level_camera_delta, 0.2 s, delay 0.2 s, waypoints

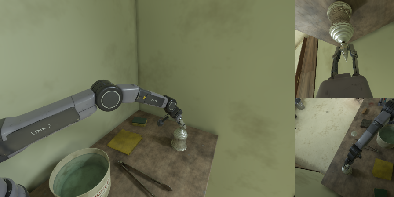R 180 449 599, 47 82 32, -57 0 82, 24. Camera 1478, 0 44 90, 100 0 0

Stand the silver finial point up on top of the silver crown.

R500505500500500500486
